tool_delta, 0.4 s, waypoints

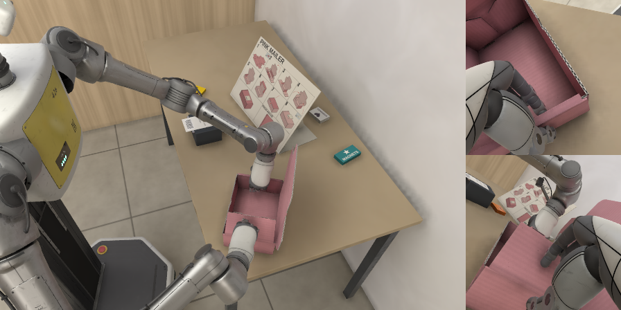R 35 969 520, 15 87 46, 26 -49 83, 29, tips 13 19 134, 17 80 135, 6 47 80, -11 44 72. L 78 1048 773, -4 94 34, 16 -33 93, 0, tips 17 -38 131, 19 -58 132, 7 -49 67, -11 -47 60. Base. Camera 1884, 0 75 66, 100 0 0

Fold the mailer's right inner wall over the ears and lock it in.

R500511535497501500502t500500500i499505501m500500500r500500500 L500500501500500500500t504463479i503522489m500501501r500500501 B500500500
